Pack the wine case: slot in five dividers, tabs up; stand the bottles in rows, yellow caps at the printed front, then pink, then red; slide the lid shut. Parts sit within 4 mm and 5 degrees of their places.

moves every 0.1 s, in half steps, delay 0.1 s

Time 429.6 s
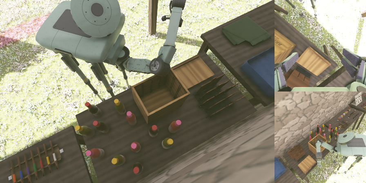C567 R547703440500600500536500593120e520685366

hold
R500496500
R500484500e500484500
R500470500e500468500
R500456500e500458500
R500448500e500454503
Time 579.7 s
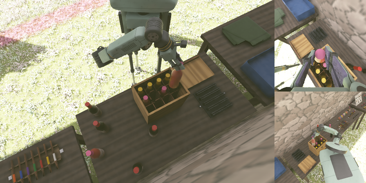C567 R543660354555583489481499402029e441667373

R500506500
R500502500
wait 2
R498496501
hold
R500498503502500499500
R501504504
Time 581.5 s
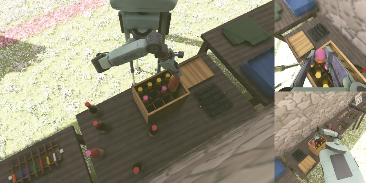C567 R543682355554583490482500402029e434683372

R497598500
R498596501
R498592501
R498578501
R498556501
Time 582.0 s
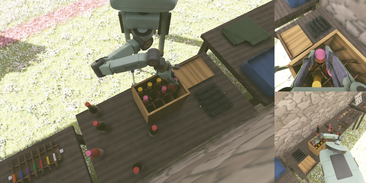C567 R543709354555583490482500402029e429698374

R497536502
R498520501
R498506501
hold
hold
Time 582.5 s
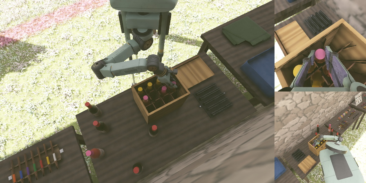C567 R543716355554583490482500402029e428701375

hold
R500502500500500500510
R500502500500500500505
hold
R500500500
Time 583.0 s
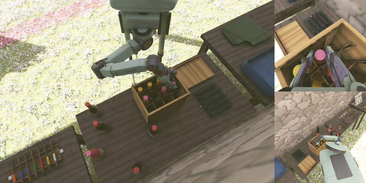C567 R543716354555583490482500402034e428701376

R500494500
R500482500
R500460500
R500438500
R494432495500502500500
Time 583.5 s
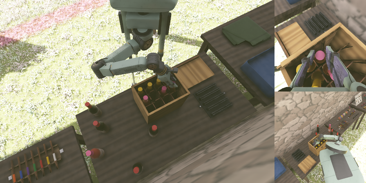C567 R543708354555583490482500402034e429696374

R482448486500506500500
R464468469500510500500e488496514
R442484453500514500500e476516525
R428498441502518499500
R417500432499522498500
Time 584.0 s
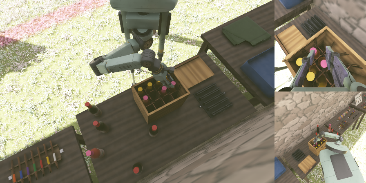C567 R532701345554583485472501404034e425696379

R413500428499526498500
R413500428500528500500
R414502429500530500500
R413502430498530501500
R413500430498532501500
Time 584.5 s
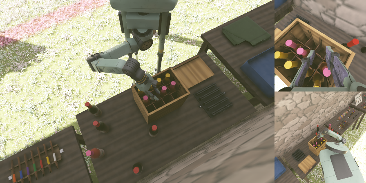C567 R509701326549582472449501414034e418699389

R414500429497534500500
R413500428497536500500
R412500429497536500500
R413500430500538500500
R414502429500538500500
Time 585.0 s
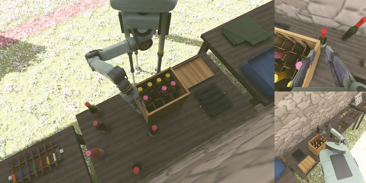C567 R486701308538582457425501434034e416698395

R414502429497536500500
R410502427496538501500
R412502429498538501500
R414504429498536501500
R413506428497534500500
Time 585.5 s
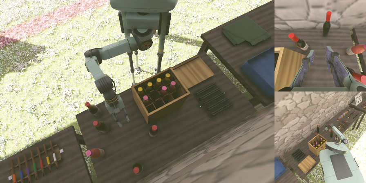C567 R463701289523581447407501462034e416695394

R414506429496534501500
R413506428497532502500
R416506428498530501500
R414508429497528500500
R414508429497528502500
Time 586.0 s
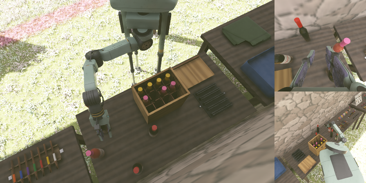C567 R440703271508581442401501489034e420692388

R414508429497526502500
R419506428498522501500
R431508442498516501500
R453508458
R472510473497504502500
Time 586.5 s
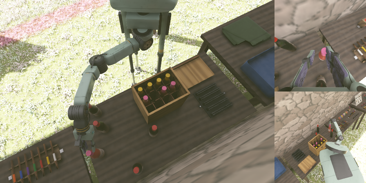C567 R420706255498581441400501505034e430689376

R486508485
R494506492
R498506494
hold
hold
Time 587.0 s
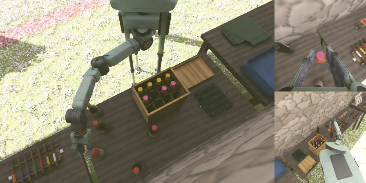C567 R418708253496580440400500506034e431689374

hold
hold
R499510498500500500508
R499520498
R499538498
R502544499
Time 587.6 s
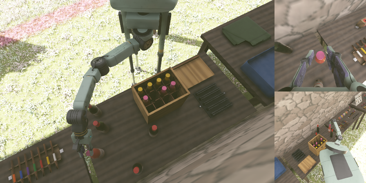C567 R418712253496580440400500506042e430692374

R502540499
R500528500
R500512500
hold
hold
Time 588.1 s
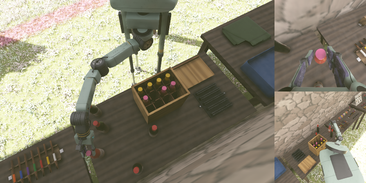C567 R418718252496580440400500506042e429695375

R500500500500500500460
R500500500500500500460
R500500500500500500460
R500500500500500500463
hold
hold
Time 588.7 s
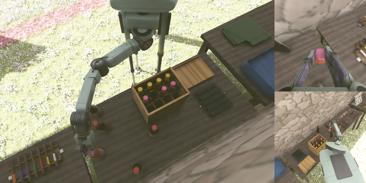C567 R418718252496580440400500506029e429695375

hold
hold
R500498500
R500488500
R501470502
R506438505500498500500
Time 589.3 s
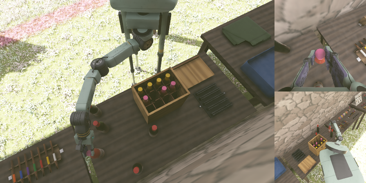C567 R418718252496580440400500506029e429694375

R515412514497494500500
R534402532497490500500e494468512
R550408547498486501500e482474529
R561418554500484500500e479474536
R564422559499482498500
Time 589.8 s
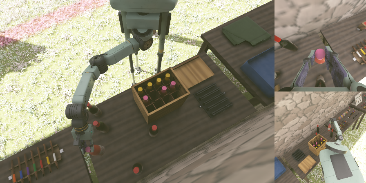C567 R426697260501580440400500498029e428685379

R566426561499482498500
R566426561498480501500
R566426561498478501500
R567426562499478498500
R566426561499478498500
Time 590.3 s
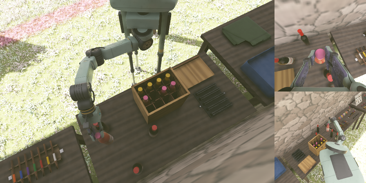C567 R443678275512580441402500480029e424678386

R568424561498476501500
R567424562498476501500
R568426564499474498500
R569430566499474498500
R571436564497476500500
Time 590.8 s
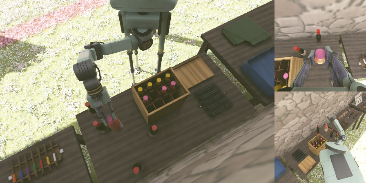C567 R460660291524580446408501460029e426670389

R576442568497476500500
R576450571500476500500
R577458572500476500500
R580464573499478498500
R581472574499478498500e504496499
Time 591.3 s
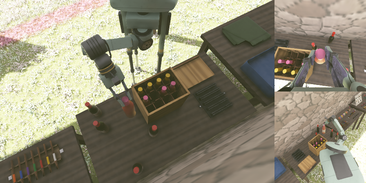C567 R481647310535580452419500441029e427665391

R582480576500478500500
R582488576500480500500
R583492578499482498500
R574494569499486498500
R566498561500488500500
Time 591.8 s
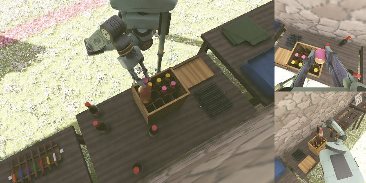C567 R502644329544580458431500428029e429663391

R549508546500490500500
R535518534500492500500
R521528522500494500500
R511532512500494500500
R504536505
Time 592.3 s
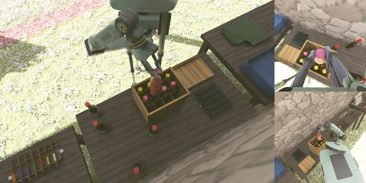C567 R513649339546580462436500423029e428666390

R498536501500498500500
R498534501
R498532501
R498526501
R498518501
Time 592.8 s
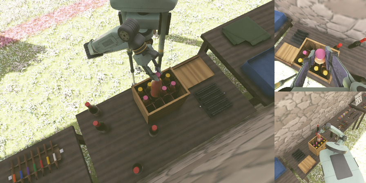C567 R513659339547580462437500422029e424672390

R498508501e498514494
R500502503e500510493
Re499504498
hold
hold
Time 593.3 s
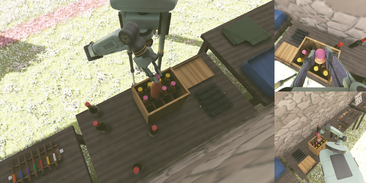C567 R513662339547580463437500422029e424674390

hold
R499502498
R499512498
R498518501
R500522503500498500500
R500526503
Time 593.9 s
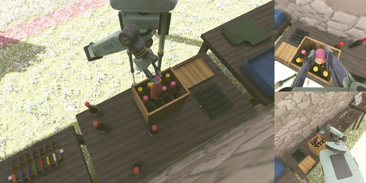C567 R513665339547580462437500422029e423677390

R498532501
R498546501
R498558501
R498574501
R498588501
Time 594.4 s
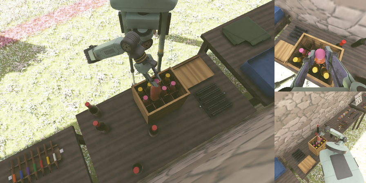C567 R513678339547580462438500422029e419687391

R500596503
R498594501
R500594503
R498590501
R500572503
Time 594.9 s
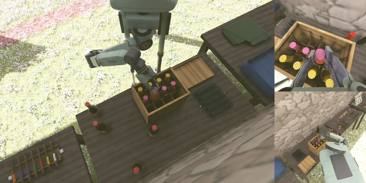C567 R513704339547580462438500422029e415705396

R498554504
R498532504
R498518501
hold
hold
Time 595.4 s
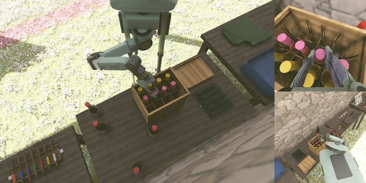C567 R513716339547580463438500422029e414711398

R498496501
hold
R500500500500500500510
R500500500500500500505
hold
hold
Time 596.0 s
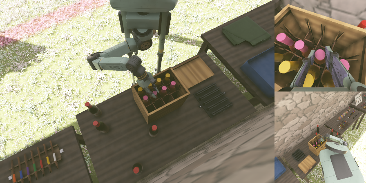C567 R513716339547580463438500422034e414711398

R500498500
R500488500
R500476500e503490490
R500454500
R500438500
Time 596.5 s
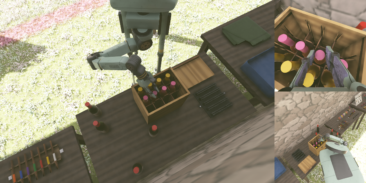C567 R513713339547580463438500422034e415708397

R500438490
R498452477500502500500
R497476452
R498492431501504502500
R496500411501506502500
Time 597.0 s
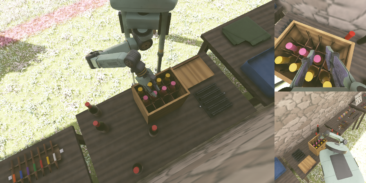C567 R512701332546580463437500422034e418699390

R496500401501506502500
R494500395501508502500
R494500392500508503500
R494502395500508503500
R494502399500506503500
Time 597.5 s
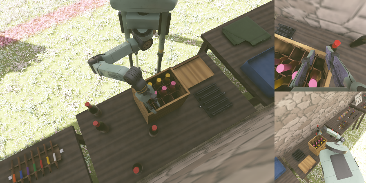C567 R511700306543582462433501426034e426695378

R494504412500506503500
R496510431
R498520454498504501500e517512480
R498530474
R499528488
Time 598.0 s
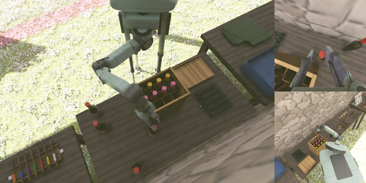C567 R510704287540583461430500429034e433695371

R499520496
R500510500
R500506500
R500504500
hold
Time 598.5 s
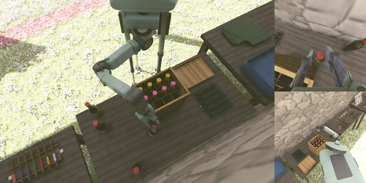C567 R510707286540583461430500429034e432697371

hold
hold
R499508498500500500508
R499520498
R499538498
R500546500
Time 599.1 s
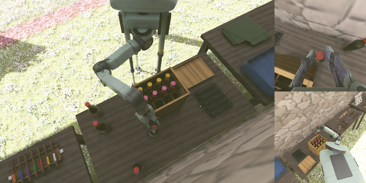C567 R510710286540583461430500429042e431699372

R498540501
R500526500
R500514500
hold
hold
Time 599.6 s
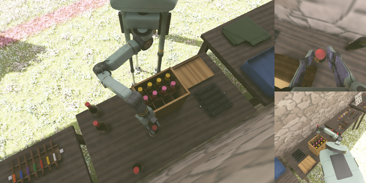C567 R510718286540583461430500429042e430703373

hold
R500500500500500500460
R500500500500500500460
R500500500500500500460
R501500502500500500462
hold
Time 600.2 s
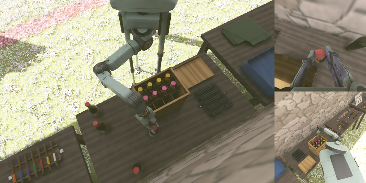C567 R510718286540583460430500429029e430703373

R500500500
hold
hold
R500492500
R500480500
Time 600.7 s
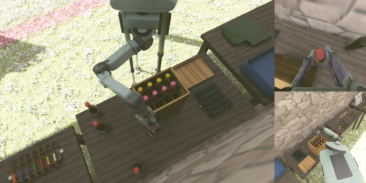C567 R510718286540583461430500429029e431703373

R500454500
R503422500
R504394502
R510386503
R515384504497502500500
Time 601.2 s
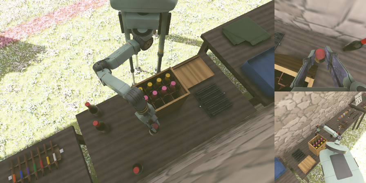C567 R511699286540583462430500429029e434691370

R521382502
R524386502
R527386502
R532386509e549438488
R533388518497502500500
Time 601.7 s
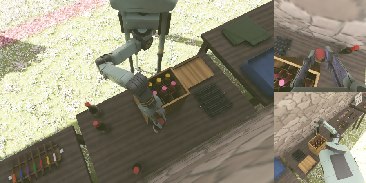C567 R517669287539583461429500429029e446672366

R535394534
R536402551499502498500
R537420570498502497500
R536436585
R533458598498502501500
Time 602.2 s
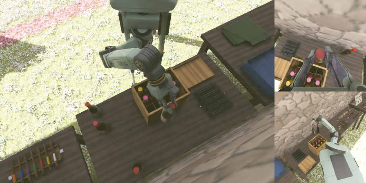C567 R527647302539583460428500430029e453658370

R528474604
R524488602
R522494599499500498500e477496520
R518502581e481500514
R512512563
